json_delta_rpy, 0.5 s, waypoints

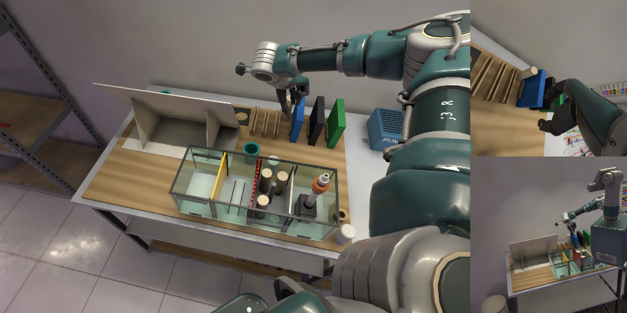R 524 -457 200, -30 -16 -94, 48 -88 -1, 45, tips 15 17 124, 24 77 126, 6 76 125, -10 41 66, -21 39 60. Base. Head -28 54. Camera 118 -40 707, 51 -27 -82, -47 -88 0

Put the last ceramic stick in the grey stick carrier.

{"arm": {"position": {"x": 88.2, "y": -70.3, "z": -10.5}, "rotation": {"roll": -5.2, "pitch": 8.3, "yaw": 21.5}, "grip": 0.48, "thumb": {"thumb_x": -0.3, "thumb_y": -0.2, "thumb_z": 0.0}, "index": {"index_x": 0.0, "index_y": -0.2, "index_z": 0.0}, "middle": {"middle_x": 0.0, "middle_y": 0.1, "middle_z": 0.0}, "ring": {"ring_x": 0.0, "ring_y": 0.0, "ring_z": -0.9}, "little": {"little_x": 0.1, "little_y": -0.2, "little_z": 0.2}}, "base": {"forward": 0.1, "left": 0.1, "turn_left": 0.0}}
